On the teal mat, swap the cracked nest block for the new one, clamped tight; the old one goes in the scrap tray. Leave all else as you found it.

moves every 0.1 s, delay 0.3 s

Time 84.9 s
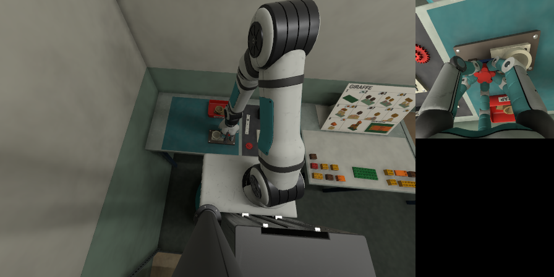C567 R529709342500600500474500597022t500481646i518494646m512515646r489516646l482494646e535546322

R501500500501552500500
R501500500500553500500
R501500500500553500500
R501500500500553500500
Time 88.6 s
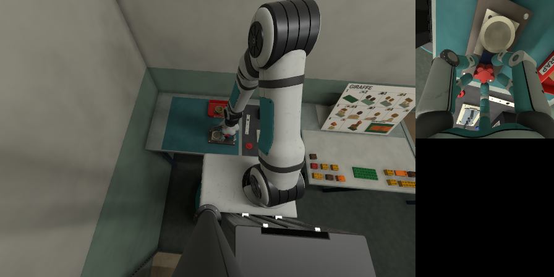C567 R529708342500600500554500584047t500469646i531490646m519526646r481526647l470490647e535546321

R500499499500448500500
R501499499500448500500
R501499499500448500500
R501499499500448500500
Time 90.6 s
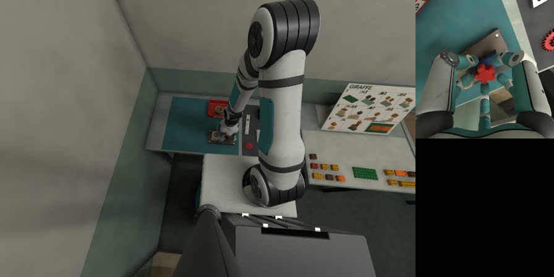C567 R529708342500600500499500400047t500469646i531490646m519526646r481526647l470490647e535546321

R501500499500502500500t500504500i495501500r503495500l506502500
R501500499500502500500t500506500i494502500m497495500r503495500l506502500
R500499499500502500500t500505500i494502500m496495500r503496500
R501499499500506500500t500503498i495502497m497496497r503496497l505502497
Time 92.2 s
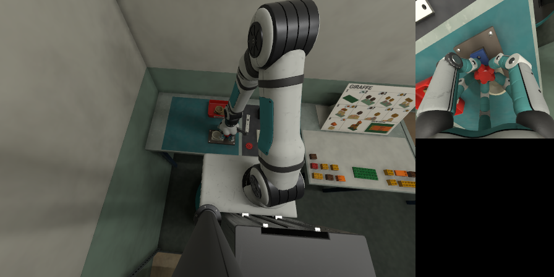C567 R530709342500600500400500501033t500476645i524492646m515520646r486520646l477492646e535546321

R501498499501551500500
R501498499501551500500
R500498500500551500500
R501498500500551500500
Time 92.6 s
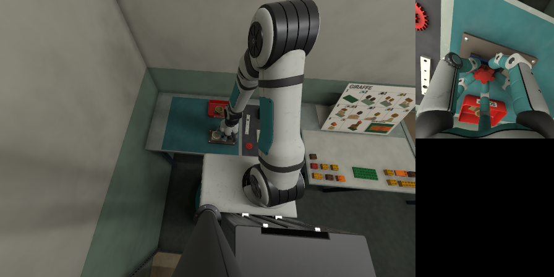C567 R530709342500600500430500571033t500475646i524492646m515520646r486520646l477492646e535546322

R501498500500551500500
R501498500500551500500
R501498500501550500500
R501498500501550500500
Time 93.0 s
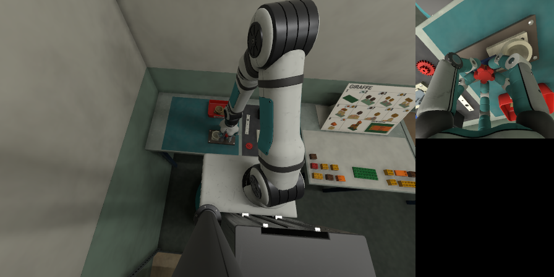C567 R529709342500600500499500600033t500475646i524492646m515520646r486520646l477492646e535546322

R501498500500551500500
R501498500500551500500i485506492r508486492l516506491
R501498500501551500500
R501498500501552500500
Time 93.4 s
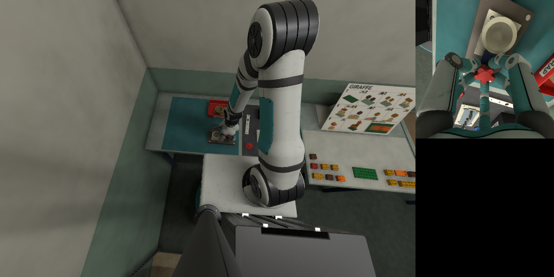C567 R530709342500600500568500573033t500475646i524492646m515520646r486520646l477492646e535546322

R501498500500553500500
R501498500500554500500
R501498500501554500500
R501498499501553500500
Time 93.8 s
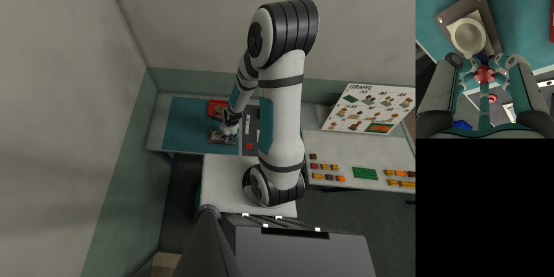C567 R530709342500600500600500504033t500475646i523492646m515520646r485519646l477492646e535546322

R501498500500552500500
R501498500500537500500
R501498500500516500500
Ri486504493r510486492l516507492
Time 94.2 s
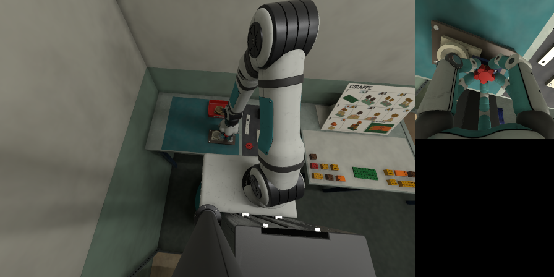C567 R529709342500600500572500431033t500475646i523492645m514520646r485520646l477492646e535547322

hold
Rt500510495i487503493m492488493r509487492l515506492
R501498499500500500500t500504498i494502497m496495497r504494497l507503497
R501498499501501500500t500499500i500501500m500500501r500499500l500499500
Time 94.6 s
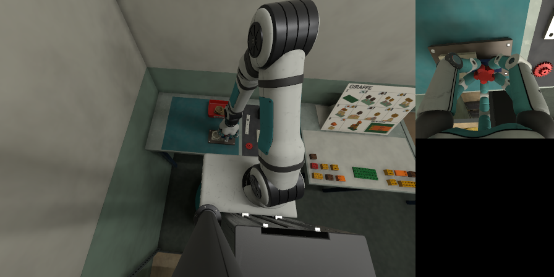C567 R529709342500600499545500411033t500476646i523493645m514520646r485520646l476492646e535547322

Ri501500500m500501500r499500500
R501498499500500500500t500499500r499500500l499500500
R501499499500499500500i501500499m500500499r500500499
R501499499500498500500t500498499i502499499m501501499r499501499l499500499
R501499499500483500500t500497500i503499500m502502499r498502499l497499499
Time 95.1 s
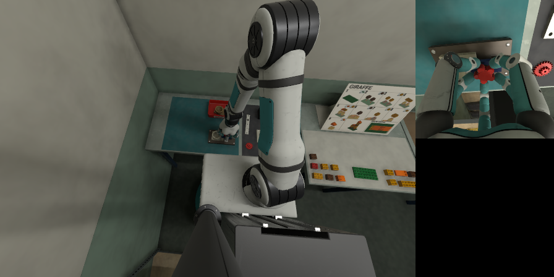C567 R529709342500600500544500410037t500474646i525492646m515522646r483521647l475491647e535546321

R501499499500462500500m502502500
R501499499500450500500r499502500
R500499499500447500500t500498501i502499501m501502501r500502501l498499501
R500499499500447500500m501501501
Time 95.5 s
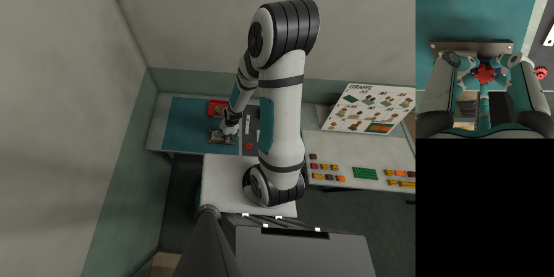C567 R530709342500600500560500420041t500471646i527491645m516523645r482523646l473491646e535546321

R501499499500448500500i502499501m501501501
R501499499500449500500t500499500r500501500
R501500499500449500500
R501500499500449500500
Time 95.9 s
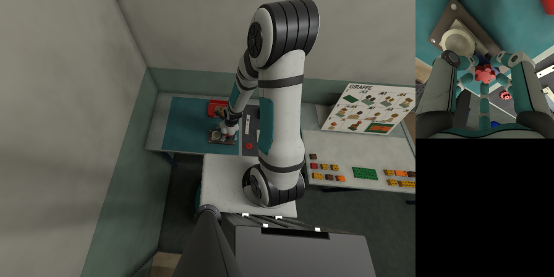C567 R529708342500600500599500487045t500469647i529491646m518525646r482525646l470490647e535546321

R501499499500449501500
R501499499499449501500
R501499499500447500500
R501499499500448500500
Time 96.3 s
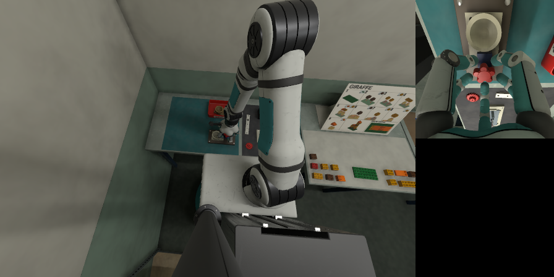C567 R529709342500600500580499559046t500469646i529490646m518525647r482526646l470490647e535546321

R500499499500449500500
R501499500500449500500
R501499499500449500500
R501499499500449500500
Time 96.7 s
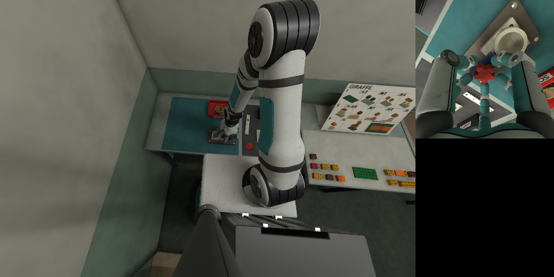C567 R529709342500600500516500599046t500469646i530490646m518525647r482526646l470490647e535546321

R501499499500449500500
R501500499500449500500
R500500499500449500500
R500499499500449500500
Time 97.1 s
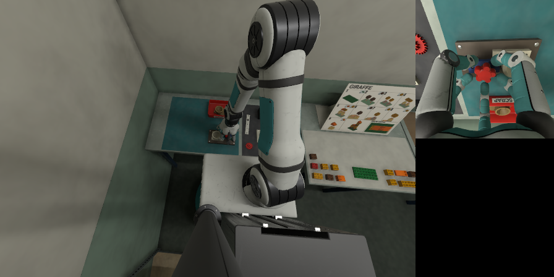C567 R529708342500600500442500582046t500469646i530490646m518525647r482526646l470490647e535546321

R501499499500449500500
R501499499500449500500
R501499499500449501500
R501499499500449501500
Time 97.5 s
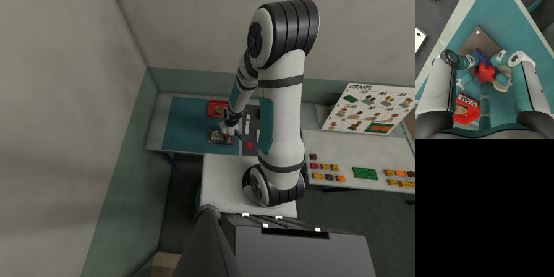C567 R529709342500600500402500518046t500469646i530490646m518525647r482526646l470490647e535546321

R501499499500448500500
R501499499500448500500
R501499499500448500500
R501499499500457500500
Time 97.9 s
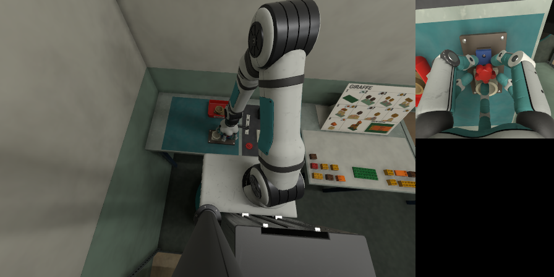C567 R529709342500600500417500445046t500469646i530490646m518525647r482526646l470490647e535546321

R501499499500478500500
hold
hold
R500500499501503500500t500501500i499500500m499499500r500499500l501501500
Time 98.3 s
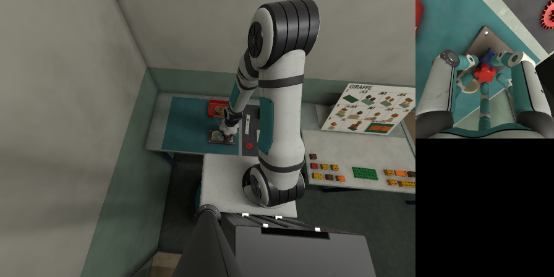C567 R529708342500600499469500405046t500469646i530490646m518525647r482526646l470490647e535546321

R500500499501505500500t500505500i496502500m497496500r503496500l505502500
R501499499500504501500t500508500i492503500r505494500l508503500
R501499499500503501500t500505500i495502500m497496500r506492500l505502500
R501499500500507500500t500505500i495501500m497495500r503496500l505502500
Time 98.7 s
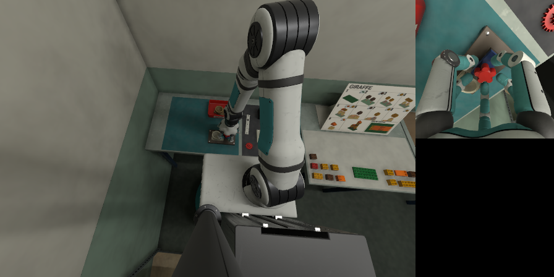C567 R529709342500600500468500405045t500469646i529490647m518525647r482525646l471490647e535546321

R501499499500514500500t500504500i495501500m497495500r503496500l504501500
R501499499500529500500t500501500i497501499m498498499r501497499l503501499
R501499499500544500500t500505497i491503495m494493495r506491495l510503495
R501500499500551500500t500511493i484506490m490487490r510485490l517505490
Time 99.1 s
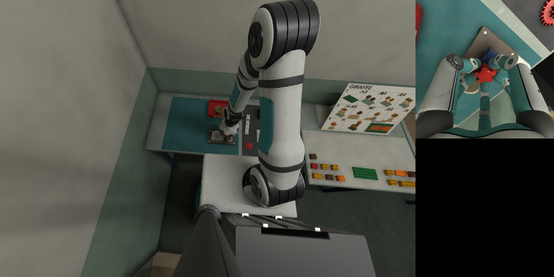C567 R529709342500600500459500409031t500477647i523493647m514520647r487519647l477493647e535546321

R501499500500552500500t500514492i481507488m488484488r512482487l520506487
R501498500500552500500
R501498500500552500500l518506489
R501498499500552500500i482505490
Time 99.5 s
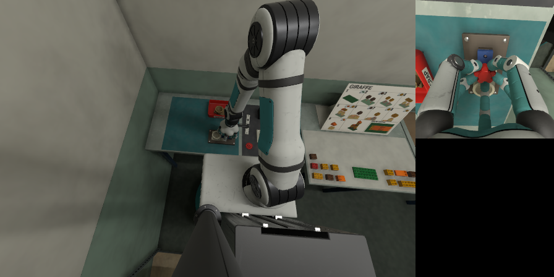C567 R529709342500600500412500452025t500479645i520494645m512517645r488517646l480494645e535546322

R501498499500552500500
R501498500500552500500
R501498500500552500500
R501498500501552500500
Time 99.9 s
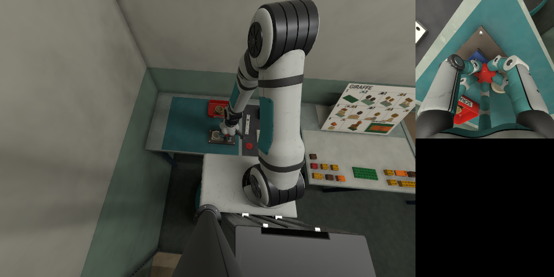C567 R529709342500600500404500528024t500480645i519494645m512517645r488516645l481494645e535547322

R501498500501552500500
R501498500500552500500
R501498500500552500500
R501498500500552500500
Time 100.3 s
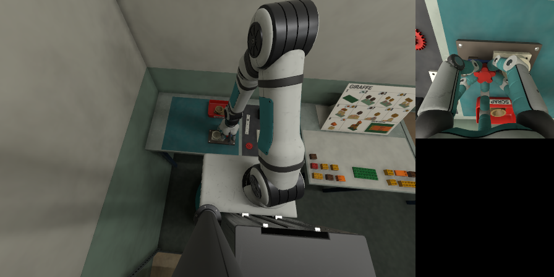C567 R530709342500600500461500592024t500480645i519493645m512516645r489516645l481494645e535547322

R501498500500552500500
R501498500501552500500
R501498500501551500500m490486491r512485489
R501498500500551500500
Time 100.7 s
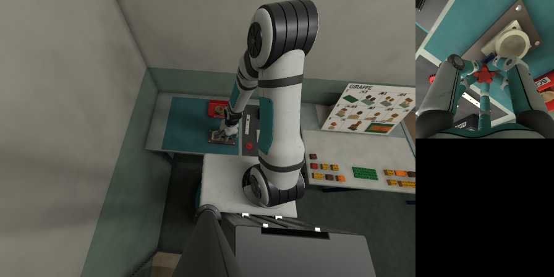C567 R530709342500600499528500596024t500480645i519493645m512516645r488516645l481494645e535547322

R501498500500552500500
R501498500500552500500
R501498500500552500500
R501498500501552500500
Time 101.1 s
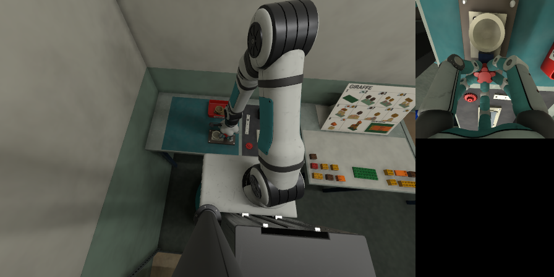C567 R530709342500600500588500548024t500480645i519493645m512516645r488516645l481494645e535547322

R501498500501552499500
R501498500500552500500
R501498500500553500500
R501498500500552500500
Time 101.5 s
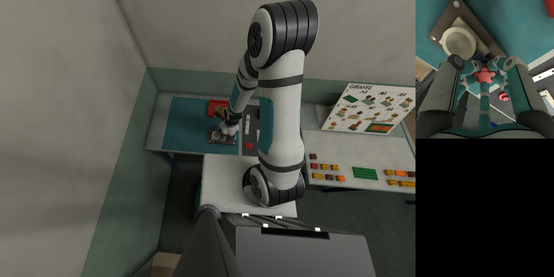C567 R530709342500600500596500472024t500480645i519493645m512516645r488516645l481494645e535547322

R501498500500536500500
R501498500500515500500
hold
hold
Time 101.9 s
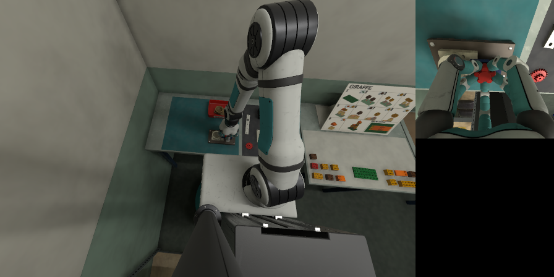C567 R529709342500600500551500414024t500480645i519494645m512516645r488516645l481494645e535547322

R501498500500500500500t500508496i488503494m494491495r509490493l512504494
Rt500502499i497501499m498498499r502497499l503501499
R501498500500501500500t500499500i501500500m500501500r499500500l499500500
hold
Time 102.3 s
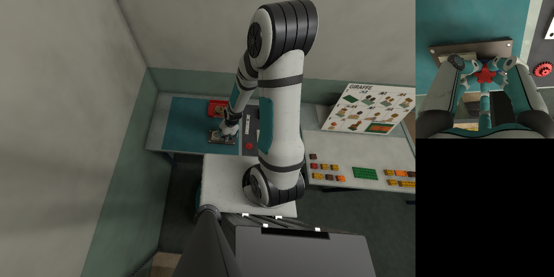C567 R529709342500600500545500411024t500480645i519494645m512516645r488516645l481494645e535547322

Rt500499499m501500499r500500499l500500499
R501498499500499500500i501499499m501500499r500500499l500499499
R501498499500498500500t500496500i504499500m502502499r499502499l497498499
R501499499501494500500t500492501i508497501m505506501r496506500l493497500
R501499499500477500500t500493502r495508500l492497501
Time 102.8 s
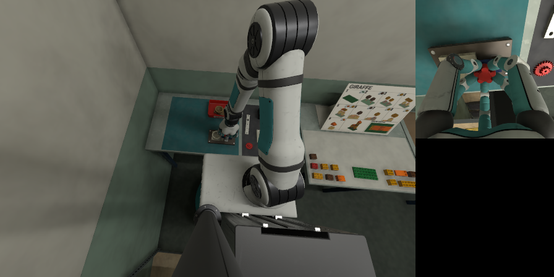C567 R529709342500600499543499410029t500478645i521493645m513519645r487518646l478494646e535547322

R501499498500458500500t500495501i505498501r496506501
R500499499500449501500i503499501m502502501r498502501l497499501
R500500499500447501500t500498501
R501500499500446500500m501501501
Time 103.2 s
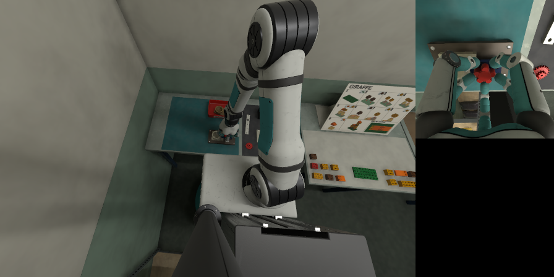C567 R529709342501600500557500418041t500471645i527491646m517523645r483523646l473491645e535547322

R501499499500447500500
R501499499500447500500
R501499499500447500500
R501499499500447500500
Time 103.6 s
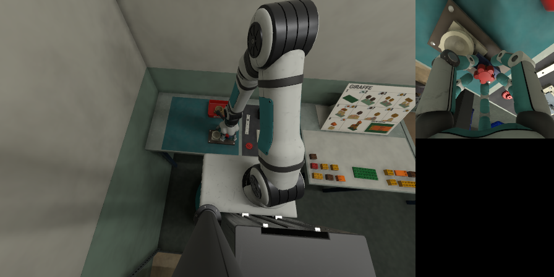C567 R529709342500600500598500482046t500468647i529490647m518525646r481526646l470490646e535547322

R501499499500448500500
R501499499500448500500
R501499499500447501500
R501499499500447501500
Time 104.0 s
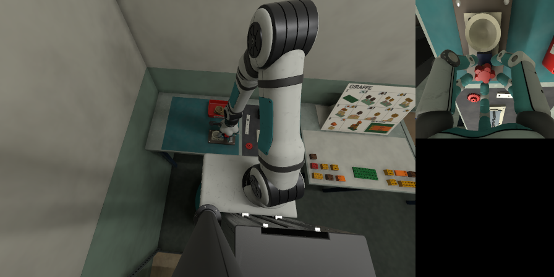C567 R529709342500600500581500558047t500468647i530490647m519525647r481525646l470490646e535547322

R501499499500445500500
R500500499500446500500
R500500499500447500500
R501499499500447500500
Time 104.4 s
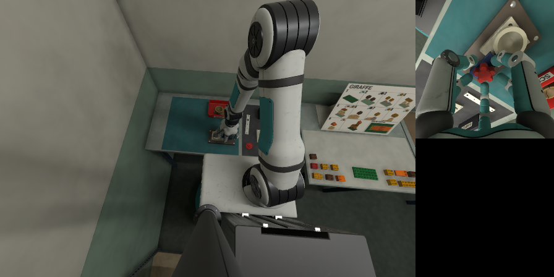C567 R529709342500600500516500599047t500468647i530490647m519525647r481525646l470490646e535546322

R501499500500447500500
R501499500500448500500
R501499499500448500500
R501499499500447500500
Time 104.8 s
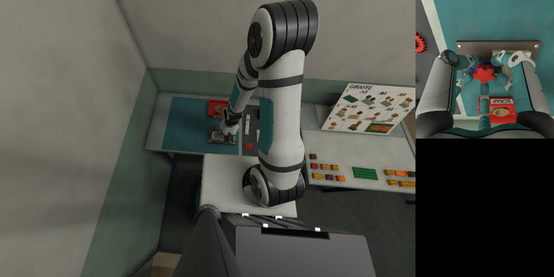C567 R529709342500600500432500573047t500468647i530490647m519525647r481525646l470490646e535547322

R501499499500447500500
R501499499500447500500
R501499499500447500500
R501499499500449500500
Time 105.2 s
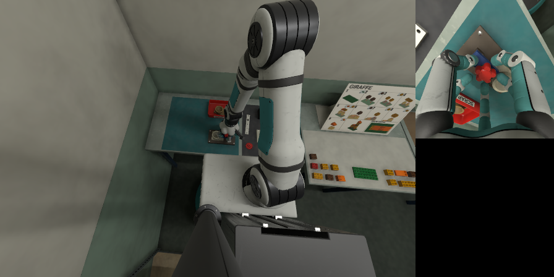C567 R529709342500600500401500513047t500468647i530490647m519525647r481525646l470490646e535547322

R500499499500465501500
hold
R501500499500498500500
hold
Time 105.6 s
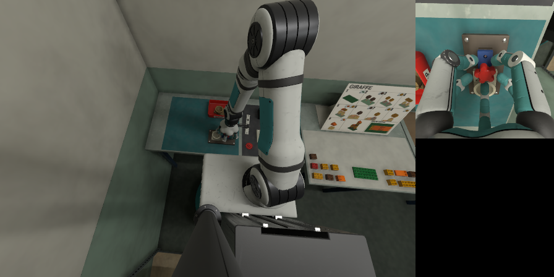C567 R530709342500600500421500438047t500468647i530490647m519525647r481525646l470490646e535547322

R501499499
Rt500502500i499500500m499499500
R501499499501501500500t500505500i496502500m497496500r503497500l503501500
R501499499501502500500t500508500i492503500m495493500r505494500l507502500
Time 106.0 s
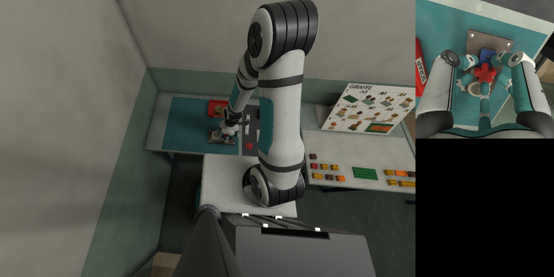C567 R529709342500600499429500429047t500468647i530490647m519525647r481525646l470490646e535547322

R501499499500502500500t500506500i495502500m496495500r506492500l510503500
R501499499500502500500t500506500i495502500m496495500r503496500l504501500
R501500499500505500500t500504500i495501500r503496500l504502500
R500500499500511500500t500503499i495501498m497496498r502496498l503501499
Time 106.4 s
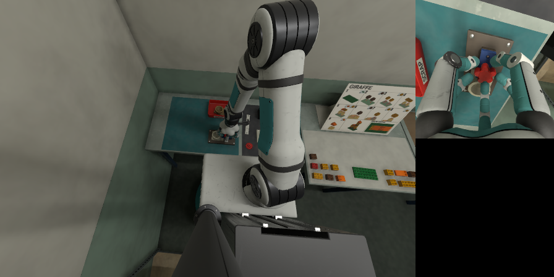C567 R529709342500600500428500430039t500473647i526492647m517522647r484523647l472491646e535546322

R500499499500526500500t500507496i490503494m493491494r506491494l510503495
R501499500500542500500t500510494i487505492m491488492r508488492l513504493
R501499500500549500500m491489493
R501498500501551500500t500512493i484506491m489486490r510486491l515505491
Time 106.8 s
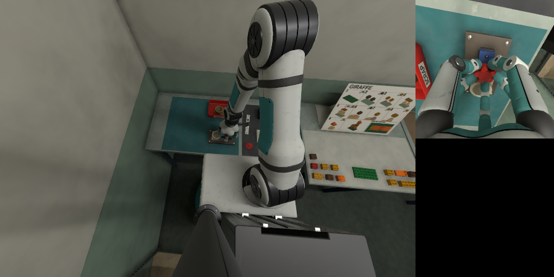C567 R529709342500600500422500437028t500478647i521493647m514518647r487518647l478493646e535547322

R501498500501551500500t500514493i481506489m488483488r511484489l518505490
R501498500500551500500
R501498500500552500500t500513493r511484489
R501498500501552500500
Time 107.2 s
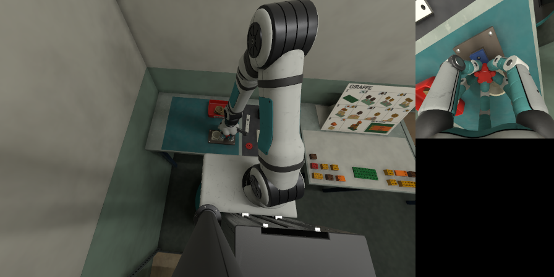C567 R529709342500600500400500501025t500480646i520494645m512517646r488517645l480494645e535547322

R501498499501551500500
R501498500500551501500
R501498500500551501500
R501498500500551500500
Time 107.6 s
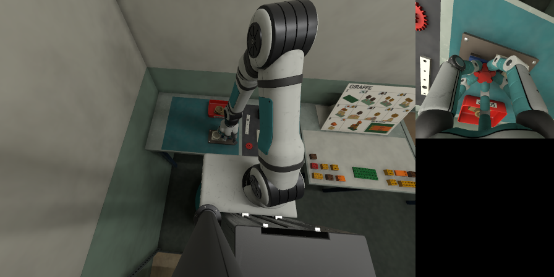C567 R530709342500600500429500571024t500480646i519493645m512516646r489516645l481494645e535547322

R501498500500551500500
R501498500501551500500
R501498499501551500500
R501498499500551500500
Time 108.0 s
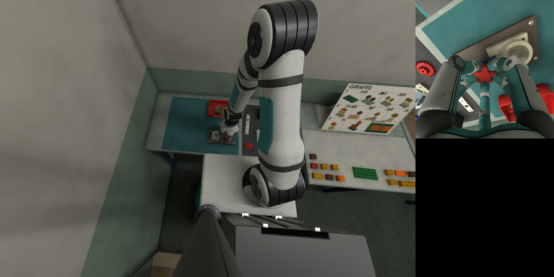C567 R529709342500600500499500600024t500480646i519493645m512516646r488516645l481494645e535547322

R501498500500551500500
R501498500500551500500
R501498500500551500500
R501498500500552500500
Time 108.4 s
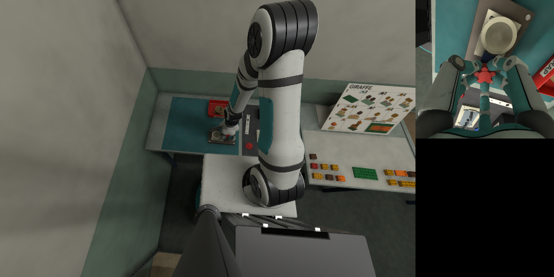C567 R529709342500600500569500573024t500480646i519493645m512516645r488516645l481493645e535547322

R501498500501552499500
R501498500501551499500
R501498500500553500500
R501498500500553500500
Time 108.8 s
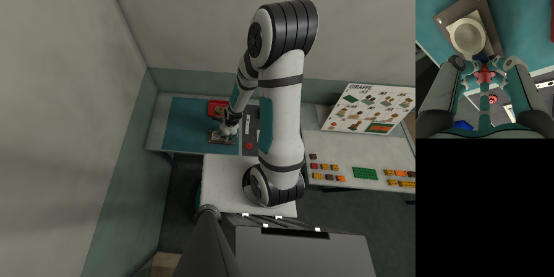C567 R529709342500600499600500503024t500480646i519493645m512516645r488516645l481493645e535547322

R501498500500553500500
R501498500500539500500
R501498500500518500500
hold
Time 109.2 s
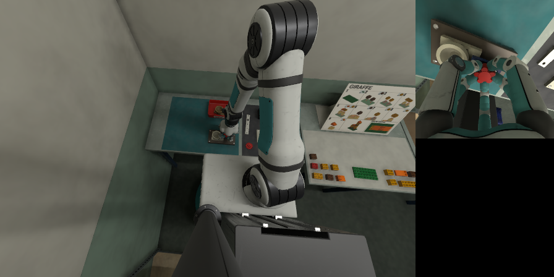C567 R530709342500600500574500432024t500480646i519494645m512516645r488516645l481493645e535547322

Rt500514492m490484489r512485489l518505489
Rt500513493i483506490m490484490r512486490l517505490
Rt500506497i492503496m495492496r506493496l509502496
R501498500501500500500t500499500i499500500m499500500r500499500l500500501
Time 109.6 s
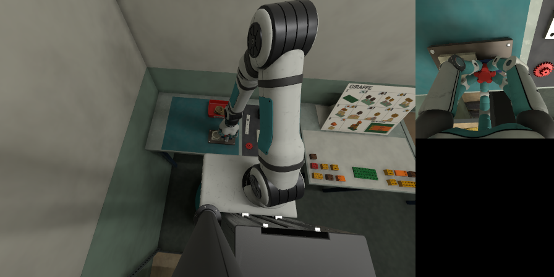C567 R530709342500600499544500410024t500480646i519494645m512516645r488516645l481494645e535547322

Ri500499500m500500499r499500500l499500500
R501498499500501500500t500499500i501500500
R501499499500500500500i501500499m500500499r500500499l500500499
Rt500499499i501500499m501501499r500501499l499499499
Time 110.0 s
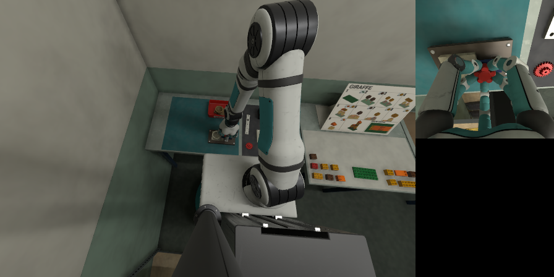C567 R529709342500600500544500410027t500479646i520494646m512517646r487517646l479493646e535547322

R501499499500498500500t500494500i505498500m504504500r497504499l495498500
R501499499500498500500t500490500i508497501m506508500r495507500l491496500
R501499499500485500500t500492501m505507501r495507501l492497501
R500499499500464500500t500496501m503504501r497504501l496499501
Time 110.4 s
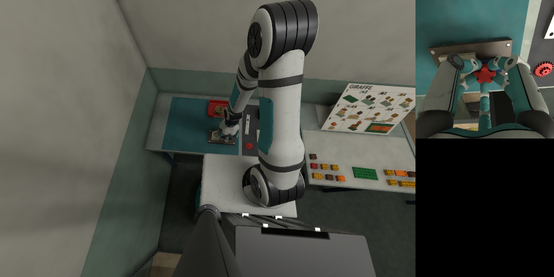C567 R529709342500600500544500410030t500477646i521493645m513519645r486519646l478493645e535547322

R500499499500451500500i502499501l499500501
R501499499500448500500
R501499499500448500500i501500500
R501499499500448500500
